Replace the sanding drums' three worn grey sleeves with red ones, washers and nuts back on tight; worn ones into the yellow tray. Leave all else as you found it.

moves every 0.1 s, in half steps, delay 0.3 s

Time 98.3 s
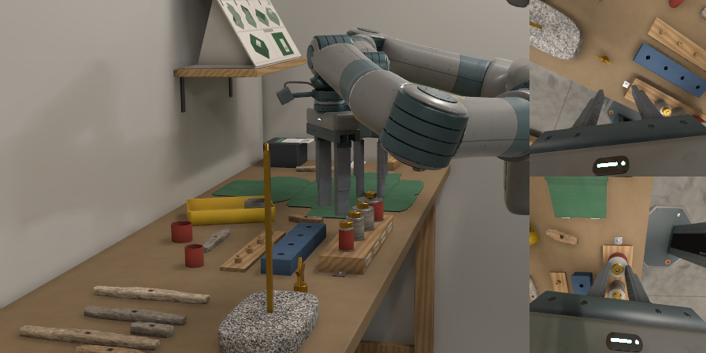C511 R554606712500600500598500479035e559534797 L529594630500600500466500594065e557546553

R502498500500344500500
R502498500500346502500
R502498500500346502500
R502498500500346500500
R504500502500346500500
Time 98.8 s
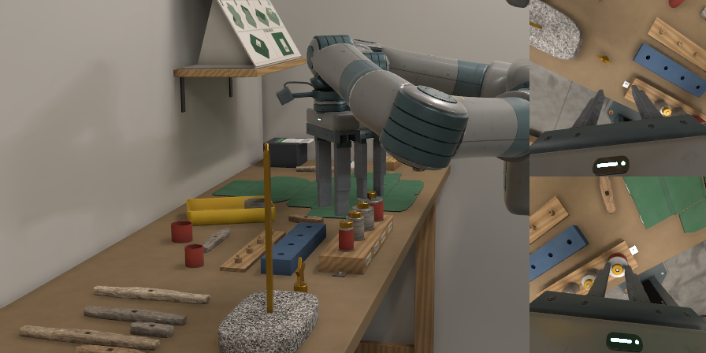C511 R554606712500600500569500572035e558540797 L529594630500600500466500594065e557546553

R502498502500346500500
R502500502500346500500
R502498502500346500500e496524498
R502498500500346500500
R504498500500346500500
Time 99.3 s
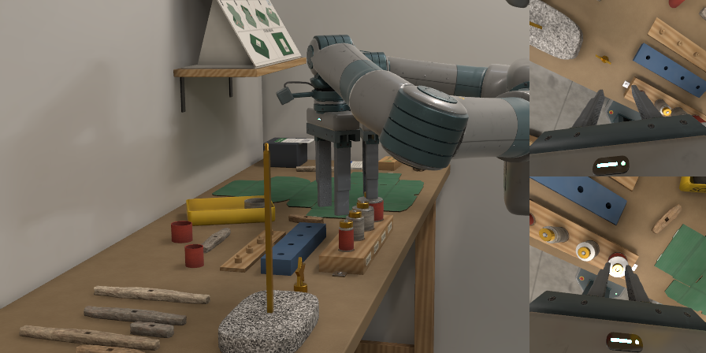C511 R554606712500600500486500599035e557546796 L529594630500600500466500594065e557546553

R504498500500352500500
R502500502500390500500
R502500502500434500500
hold
hold
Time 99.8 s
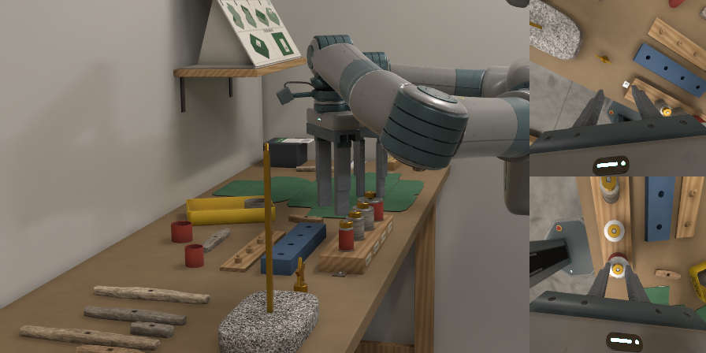C511 R554606712500600500407500536035e556551795 L529594630500600500466500594065e557546553

hold
hold
R502498500500500500465
hold
hold
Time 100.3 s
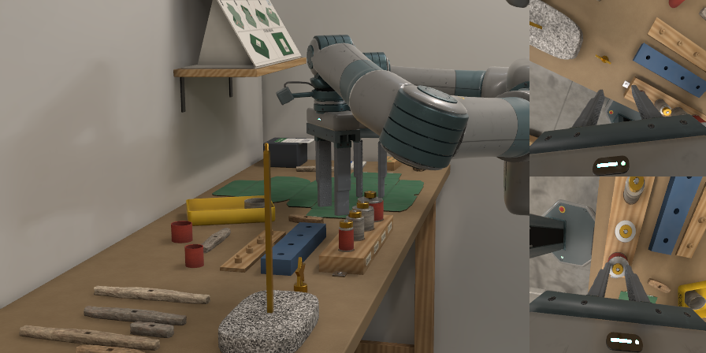C511 R554606712500600500403500524035e556552795 L529594630500600500466500594065e557546553

hold
R502498502498508502500
R502498502498544502500
R502498502500588502500
R502498500500624500500
R502498500500642500500e504472504
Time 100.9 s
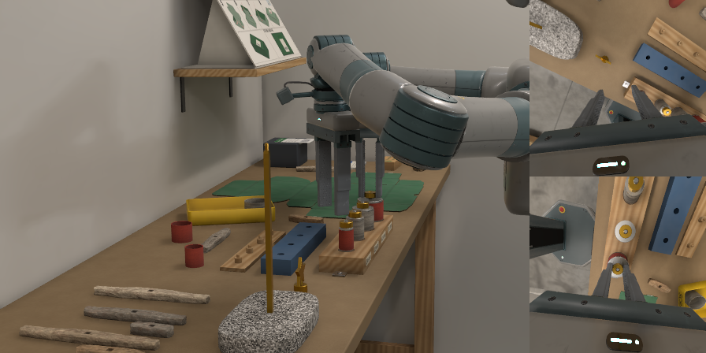C511 R554606712500600500403500525025e556552795 L529594630500600500466500594065e557546553

R502498500500648500500
R502498502500650502500
R502498502500652502500
R502498502500652502500
R502498502500654500500
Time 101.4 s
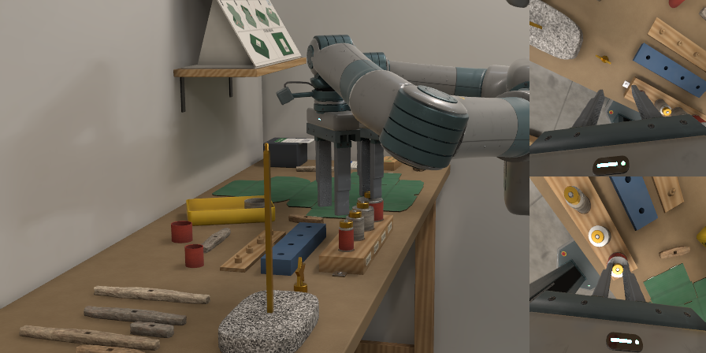C511 R554606712501600500460500592025e557547796 L529594630500600500466500594065e557546553

R502498502500654500500e506466500
R502498502500654500500
R502498502502652500500
R502498502502652500500
R502498502502652500500
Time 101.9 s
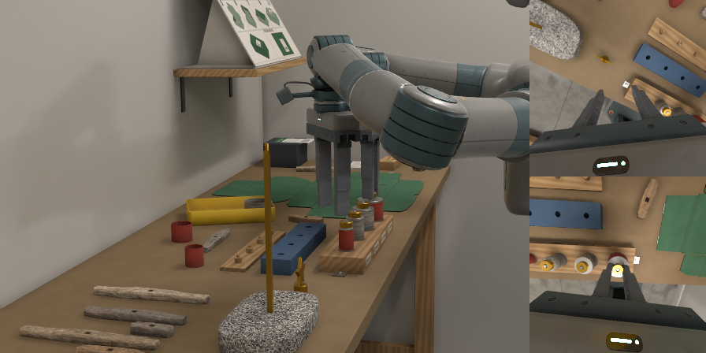C511 R554606712500600499556500583025e558542797 L529594630500600500466500594065e557546553

R502498502500652500500
R502498502500654500500
R502498502500654500500e508464498
R504498502500654500500
R504498502500652500500
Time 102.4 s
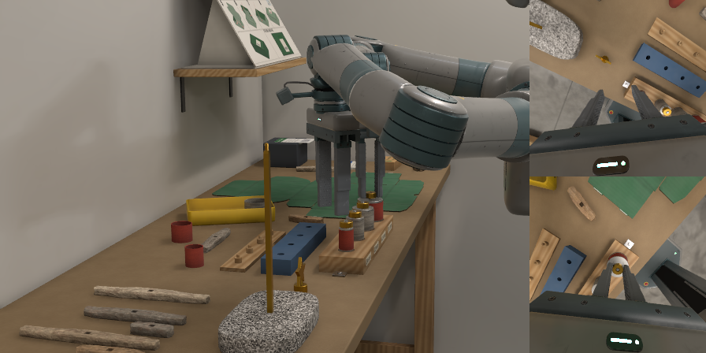C511 R554606712500600500600500509025e559537797 L529594630500600500466500594065e557546553

R504498502500652500500
R504498502500652500500
R504498502500652498500e508462490
R504498502500654498500
R504498502500654500500
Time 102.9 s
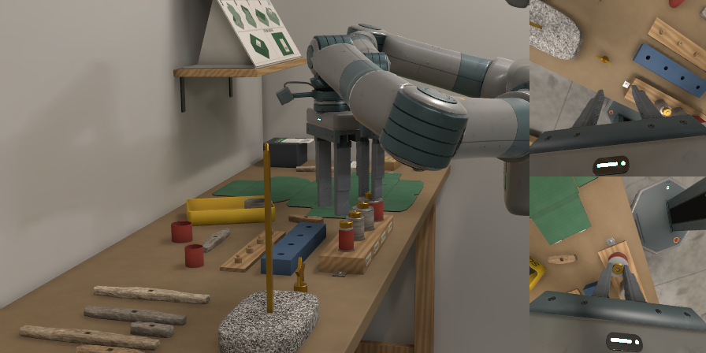C511 R554606712500600500561500421025e560530796 L529594630500600500466500594065e557547553

R504498502500654500500
R504498502500652500500e512456488
R504498502500652500500
R504498502500646500500
R504498502500614500500
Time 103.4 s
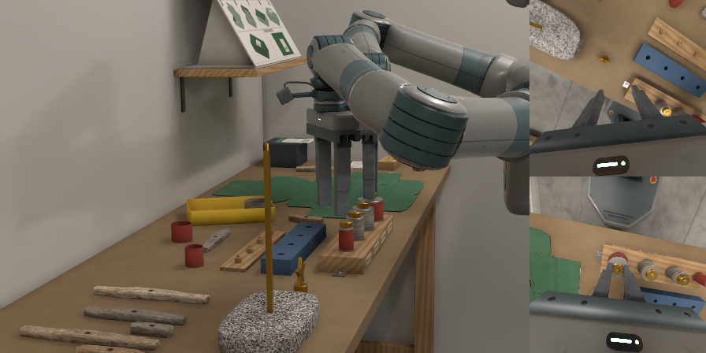C511 R554606712500600500457500410025e563521795 L529594630500600500466500594065e557546553

R502498502500576500510
hold
R502498500500518500500
R502498500
R502498500500494500500
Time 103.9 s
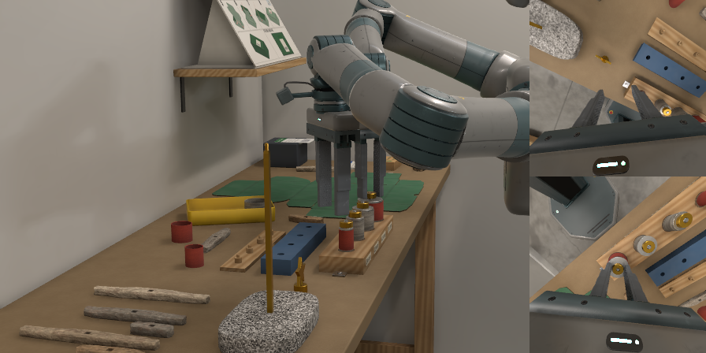C511 R554606712500600500410500457035e565515793 L529594630500600500466500594065e557546553

R502498500500456500500
R502498502500412500500e492528510
R502500502500376500500
R502500502500356500500
R502500500500348500500
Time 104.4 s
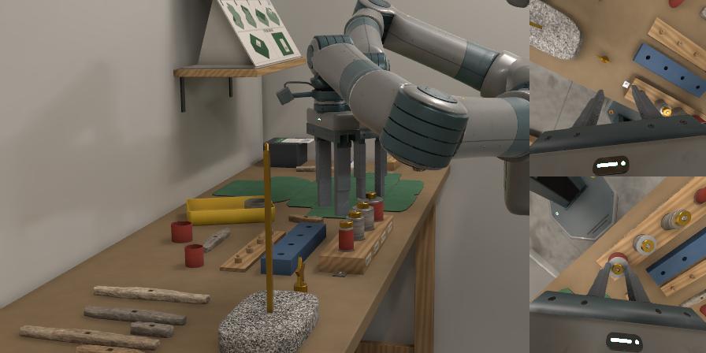C511 R554606712500600500412500452035e565515793 L529594630500600500466500594065e557546553

R504498500500346500500e486544510
R504498502500346500500
R502498502500346500500
R502498502500346500500
R502500500500346500500
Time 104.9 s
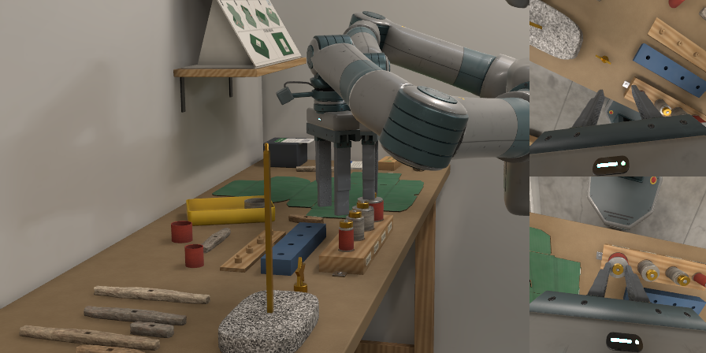C511 R554606712500600500486500401035e562523795 L529594630500600500466500594065e557547553

R502498500500346500500e490540504
R502500500500346500500
R502498502500346500500
R502498502500346500500e492536502
R502498502500346500500
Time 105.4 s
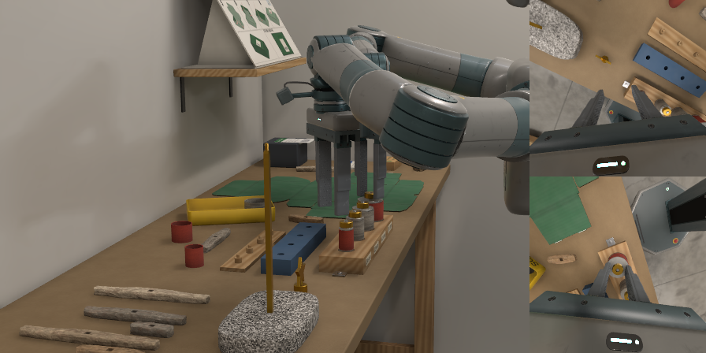C511 R554606712500600500576500435035e560531796 L529594630500600500466500594065e557546553

R502498502500346502500
R502500500500346502500
R504500500500346502500e494530498
R504500500500346500500
R504498500500346500500
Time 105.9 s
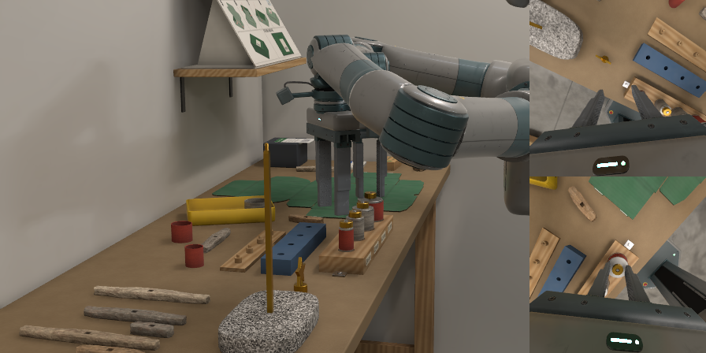C511 R554606712500600500592500539035e558539797 L529594630500600500466500594065e557546553

R502498502500346500500
R502498502500344500500
R502498502500344500500e496524500
R502498500500346500500
R502498500500346500500
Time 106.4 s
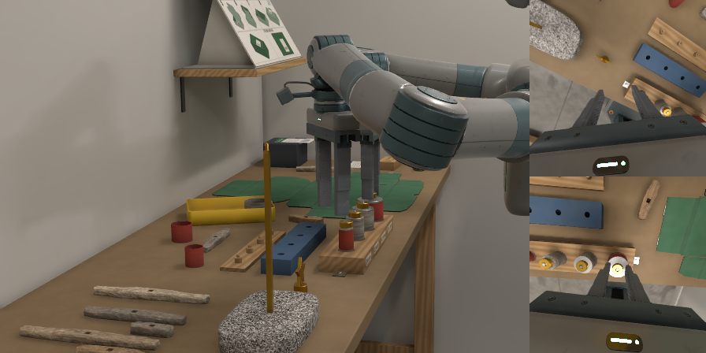C511 R554606712500600500516500599035e557545797 L529594630500600500466500594065e557547553

R502500500500346500500
R502500502500346500500
R502498502500352500500
R502498502500390500500
hold
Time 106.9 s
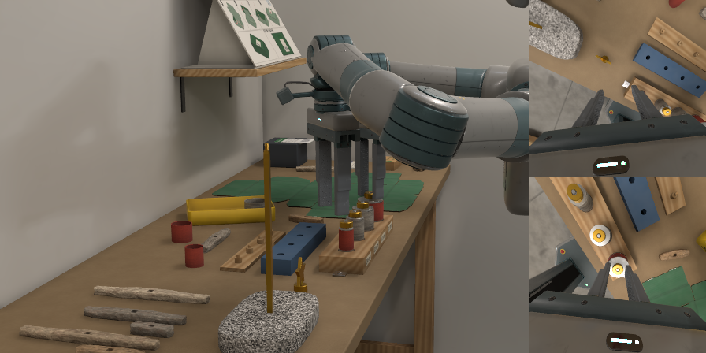C511 R554606712500600500425500566035e556550796 L529594630500600500466500594065e557546553

hold
hold
hold
hold
R504498500498500500465
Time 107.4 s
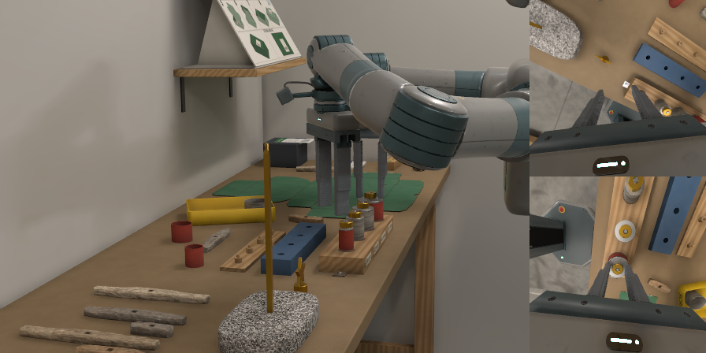C511 R554606712500600500403500523035e556552795 L529594630500600500466500594065e557546553

hold
hold
hold
R502498502500506500500
R502498502500544500500
R502498502500588500500
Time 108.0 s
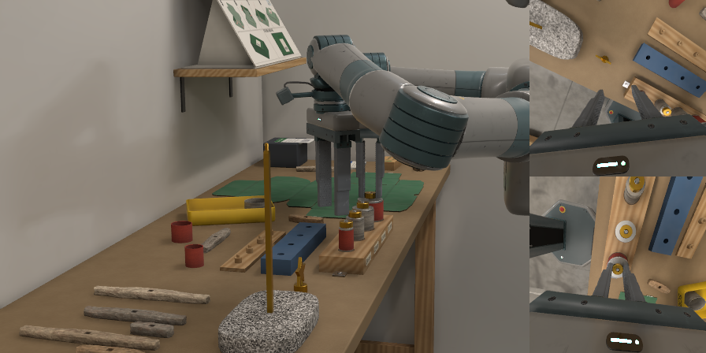C511 R554606712500600500403500523024e556552796 L529594630500600500466500594065e557546553

R502498502500624500500e504474504
R502498502500642500500
R502498502500648500500
R502498502500652500500
R502498502500652500500
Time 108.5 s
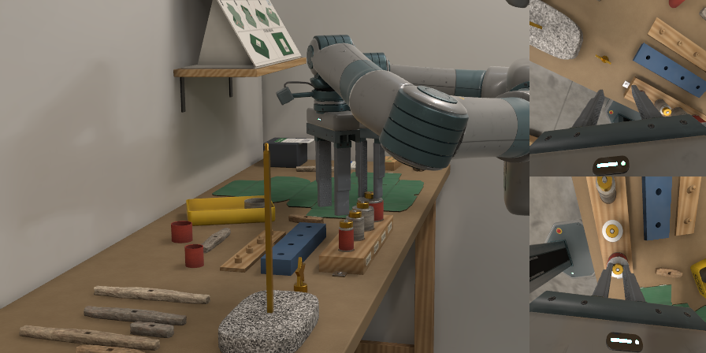C511 R554606712500600500421500561024e556551796 L529594630500600500466500594065e557546553

R502498502502652500500
R502500502502652500500
R502500502502654500500
R502500502502654502500e504468498
R502498502500654502500
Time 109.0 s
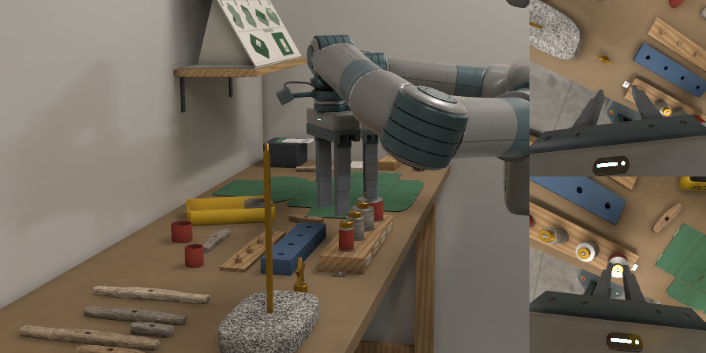C511 R554606712501600499508500600024e557546797 L529594630500600500466500594065e557546553

R502498502500652500500
R502498502500652500500
R502498502500652500500e506466498
R502498502502654500500
R502498502500654500500
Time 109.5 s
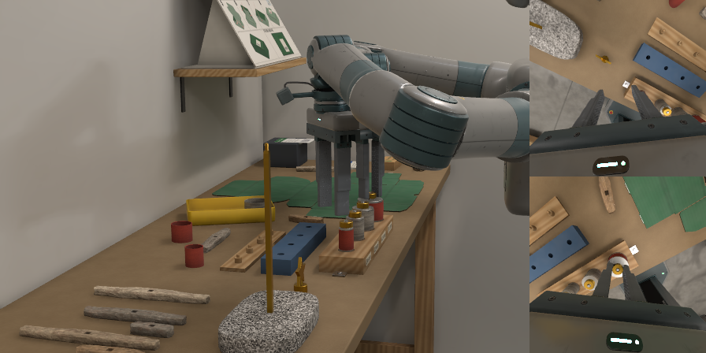C511 R554606712500600500588500547024e558540797 L529594630500600500466500594065e557546553

R504498502500654500500
R504498502500654500500e508462496
R504498502500652500500
R504498502500652500500
R504498502500652500500
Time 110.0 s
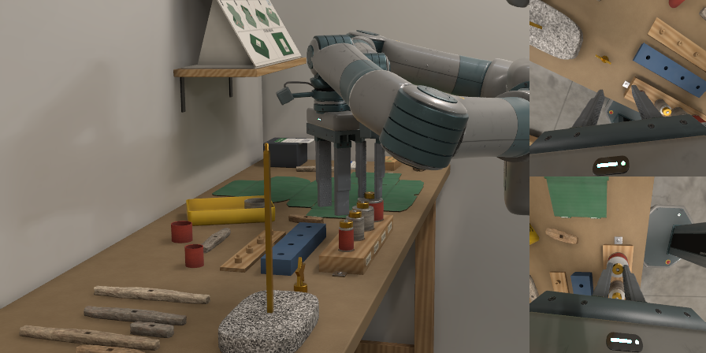C511 R554606712500600500582500443024e560533797 L529594630500600500466500594065e557546553

R504498502500654498500e510460492
R504498502500654498500
R504498502500654498500
R504498502500652500500
R504498502500652500500
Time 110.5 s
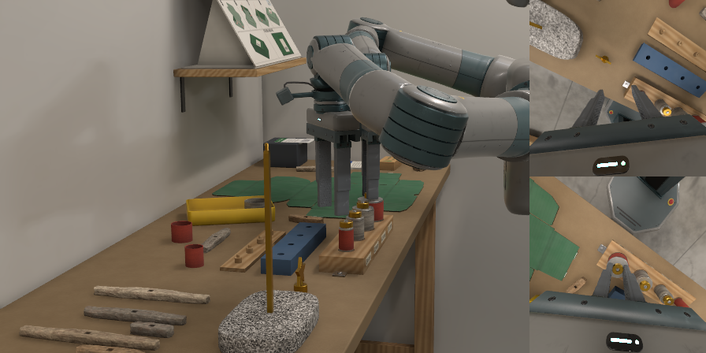C511 R554607712500600500506500400024e561527796 L529594630500600500466500594065e557546553

R504498502500646500500e512458486
R504498502500614500500
R502498502500576500511
R502498502500540500500
hold
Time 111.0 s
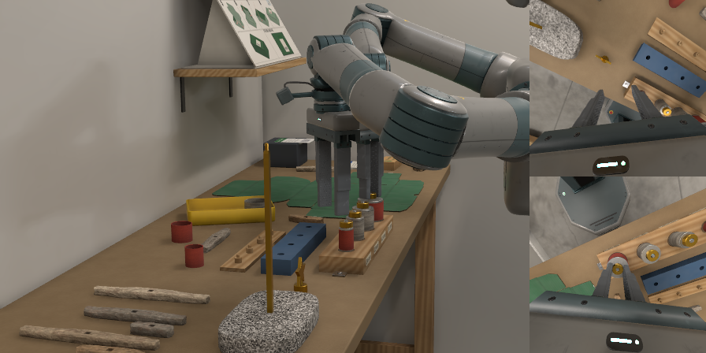C511 R554607712500600500416500446024e564517794 L529594630500600500466500594065e557546553

R502500500
R502500500500494500500
R502498500500456500500
R502498500500412500500
R502498502500376500500
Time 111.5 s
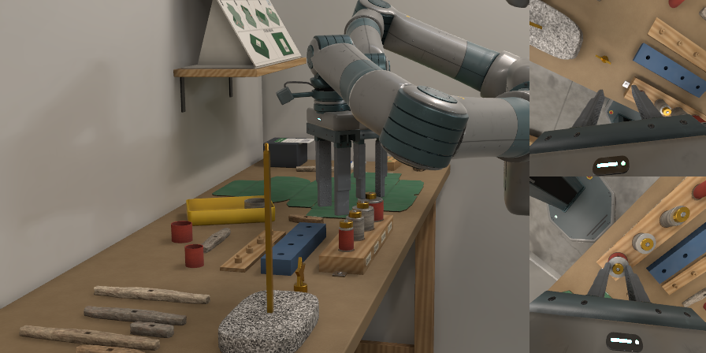C511 R554607712500600500408500461035e565516793 L529594630500600500466500594065e557546553

R502500502500356500500e486544510
R502500502500350500500
R504498500500346500500
R504498500500346500500
R502498500500346500500
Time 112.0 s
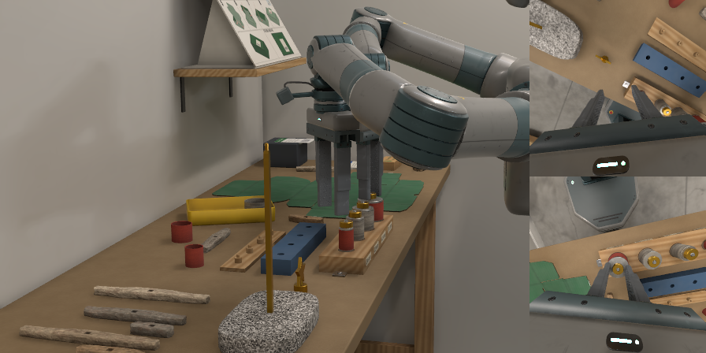C511 R554607712500600500457500410035e563522795 L529594630500600500466500594065e557546553

R502498502500346500500e490540504
R502498502500346500500
R502498502500346502500
R502500502500346502500
R502500502500346502500
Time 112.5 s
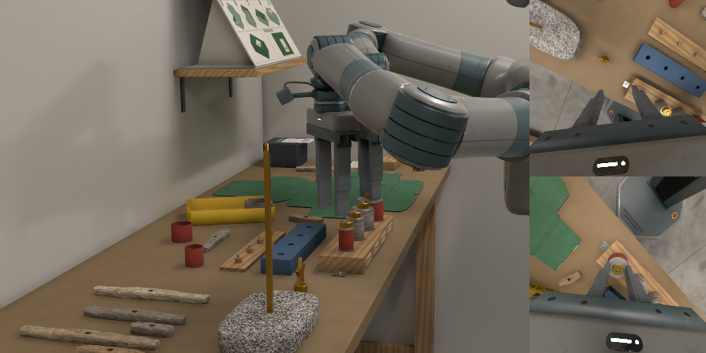C511 R554607712501600500553500415035e560530796 L529594630500600500466500594065e557546553

R504500500500346500500e492532502
R502498500500346500500
R502498500500346500500
R502498502500346502500
R502498502500344502500
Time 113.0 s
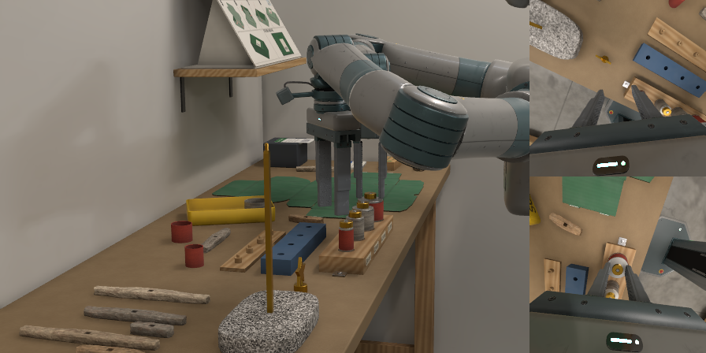C511 R554607712500600500600500500035e559537797 L529594630500600500466500594065e557546553

R502498502500344502500
R504498500500346500500
R502500500500346500500e494528494
R502500500500346500500
R502500502500346500500
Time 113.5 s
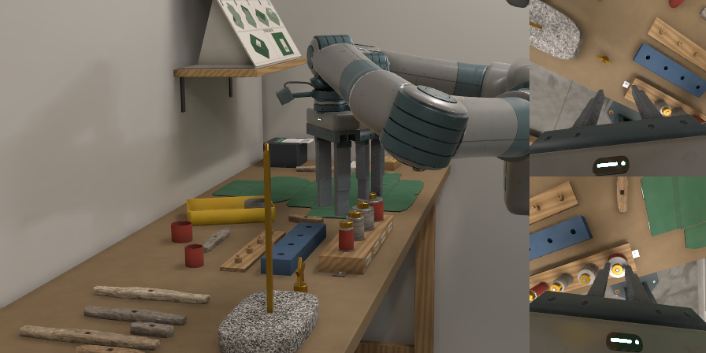C511 R554606712500600500553500585035e558543797 L529594630500600500466500594065e557546553

R502498502500346502500
R504498502500346500500
R504498500500346500500
R502498500500346500500e496524496
R502498500500352500500
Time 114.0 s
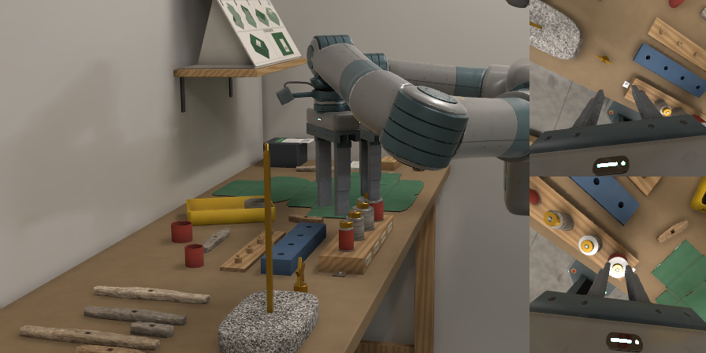C511 R554607712500600500466500594035e557547796 L529594630500600500466500594065e557546553

R502500502500390500500
R502500502500434500500
hold
hold
hold
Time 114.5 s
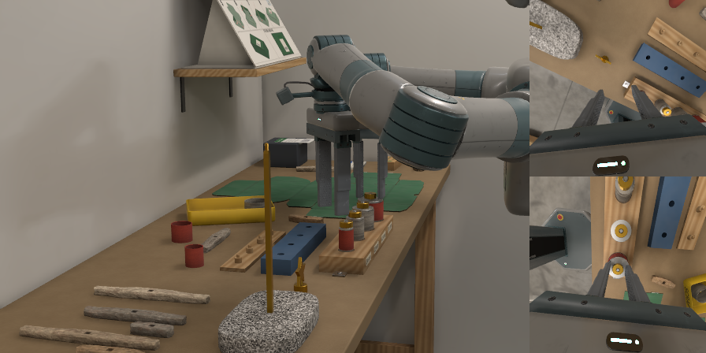C511 R554607712500600500405500530035e556552796 L529594630500600500466500594065e557547553

hold
R502498500500500500465
hold
hold
hold
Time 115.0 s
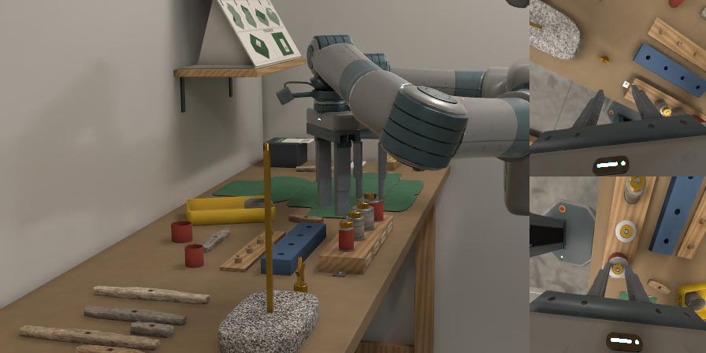C511 R554607712500600500403500523035e556553796 L529594630500600500466500594065e557547553

R504498502500508502500
R504498502500544502500
R502498502500588502500
R502498502500624500500
R502498502500642500500
R502498502500648500500e504472502
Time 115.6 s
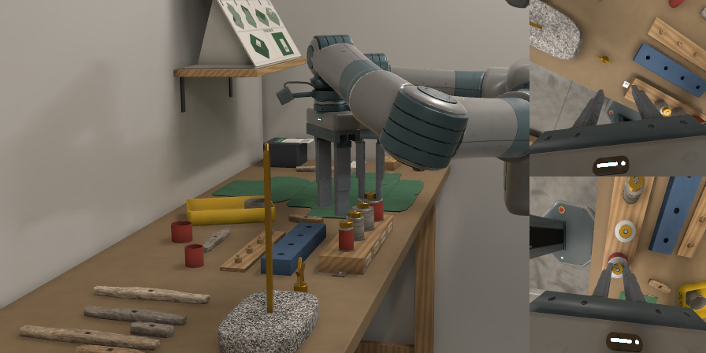C511 R554607712500600500405500532025e556552796 L529594630500600500466500594065e557547553

R502498502500652502500
R502498502500652502500
R502498502500654502500
R502498502500652500500
R502498502500654500500
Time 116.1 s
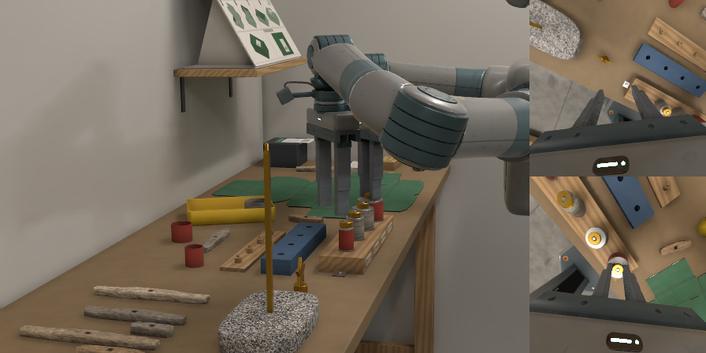C511 R554607712500600500459500591025e557548796 L529594630500600500466500594065e557546553

R502498502500652500500e506468502
R502498502500654500500
R502498502500652500500
R502498502500654500500
R502498502500654500500
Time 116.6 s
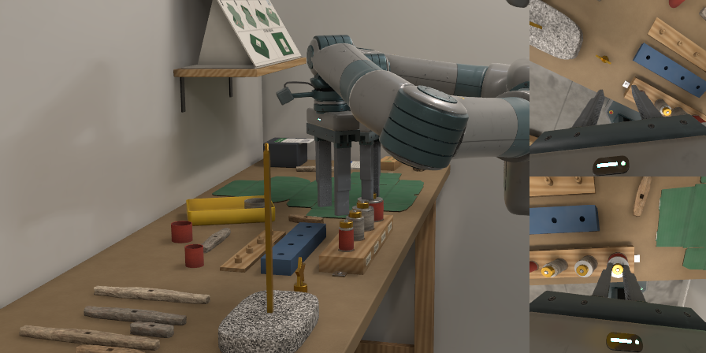C511 R554607712500600500555500584025e558544797 L529594630500600500466500594065e557546553

R502498502500654500500
R502498502500652500500e506464496
R504498502500652500500
R504498502500652500500
R504498502500654500500
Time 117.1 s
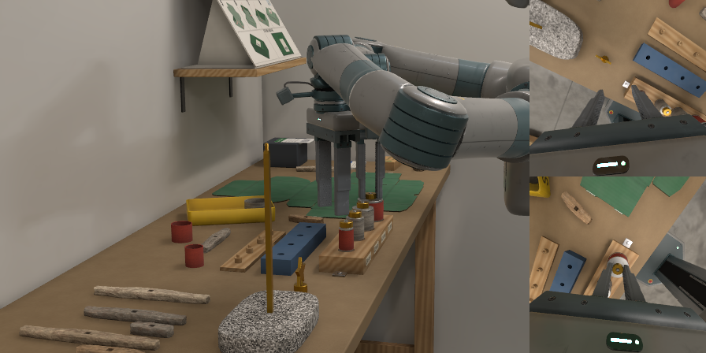C511 R554607712500600500599500489025e559536797 L529594630500600500466500594065e557546553

R504498502500654500500e508462494
R504498502500654500500
R504498502500652500500
R504498502500652500500e510460492
R504498502500652500500
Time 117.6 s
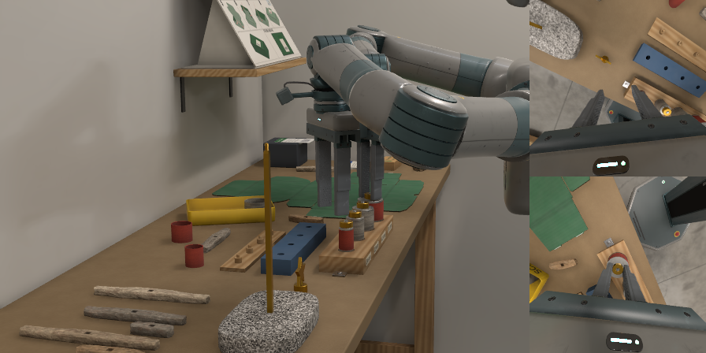C511 R554607712500600500553500415025e560531796 L529594630500600500466500594065e557546553

R504498502500654500500
R504498502500654500500e512456488
R504498502500646500500
R504498502500614500500
R504498502500576500510
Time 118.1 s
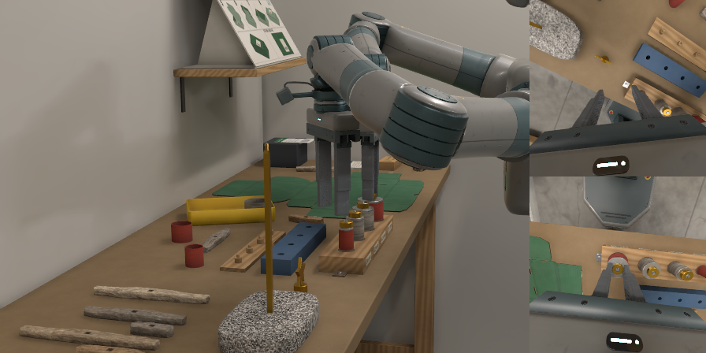C511 R554607712500600500449500414025e563521795 L529594630500600500466500594065e557546553

hold
hold
R502498500500506500500
R502498500500496500500
R502498500500458500500
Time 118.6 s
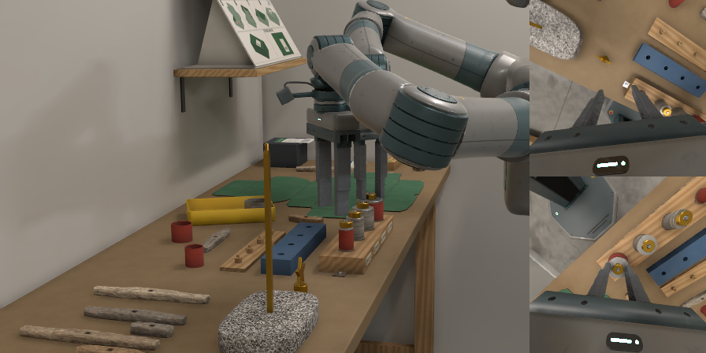C511 R554607712500600500409500459035e564517793 L529594630500600500466500594065e557546553

R502498500500414500500
R502498502500376500500e488540510
R502498502500358500500
R502500502500352500500
R502500500500350500500e488542508
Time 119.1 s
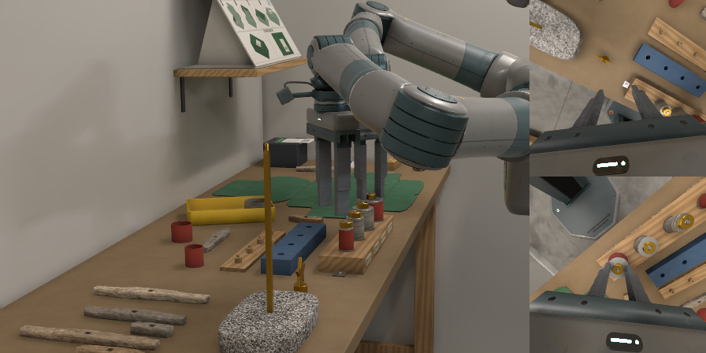C511 R554607712500600500420500440035e563520794 L529594630500600500466500594065e557546553

R502500500500350500500
R502498502500350500500
R502498500500348500500
R502498502500348500500
R502498502500348500500e490538500
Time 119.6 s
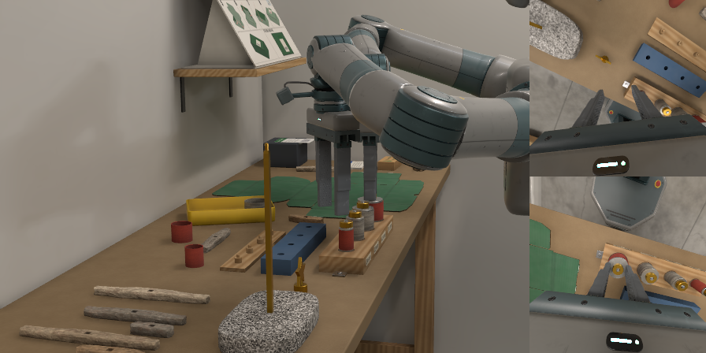C511 R554607712500600500504500400035e561528796 L529594630500600500466500594065e557547553

R502498502500350500500
R504498502500350500500
R504500500500348500500
R502500500500348500500e492532500
R502500500500348502500
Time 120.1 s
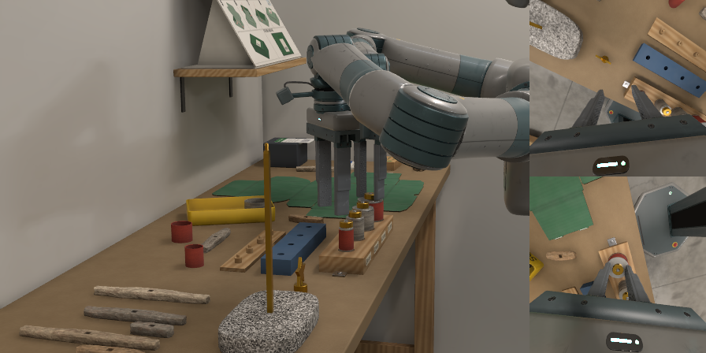C511 R554607712500600500580500440035e560533797 L529594630500600500466500594065e557546553

R502498502500350502500
R502498500500348500500
R502498502500348500500
R502498500500348500500
R502498502500350500500e496526500
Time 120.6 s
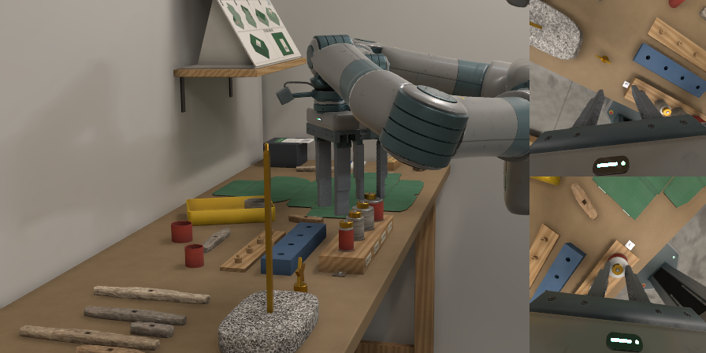C511 R554607712500600500590500543035e558541797 L529594630500600500466500594065e557546553

R504500500500350500500
R502498502500348500500
R502498500500348500500
R502498502500348500500
R502500502500356500500
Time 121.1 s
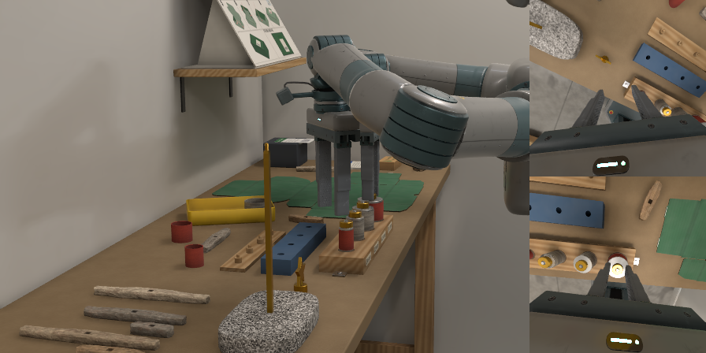C511 R554607712500600500514500599035e557546796 L529594630500600500466500594065e557546553

R502500502500392500500
hold
R502498500
hold
hold
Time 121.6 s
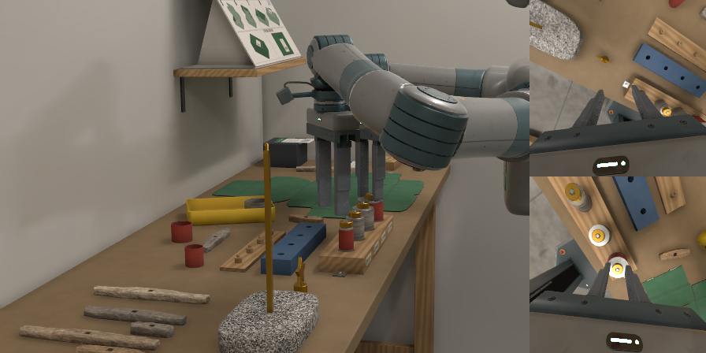C511 R554607712500600501431500572035e556551796 L529594630500600500466500594065e557546553

hold
R504498502498500500465
hold
hold
R502498502500500500500
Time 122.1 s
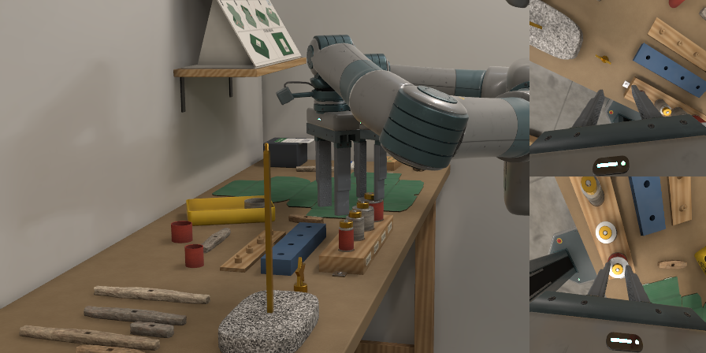C511 R554607712500600500426500567034e556551796 L529594630500600500466500594065e557546553

R502498502500508500500
R502498502500544500500e502486502
R502498502500586500500
R502498502500622500500
R502498502500640500500
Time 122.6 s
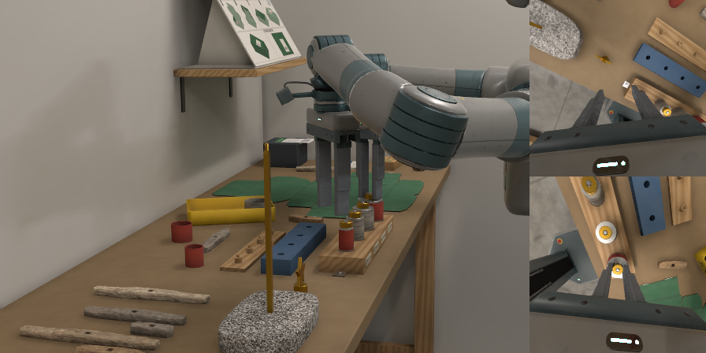C511 R554607712500600500426500567024e556551796 L529594630500600500466500594065e557546553

R502498502500648500500
R502498502500650500500
R502498502500652502500
R502498502500652502500e504472498
R502498502500652500500
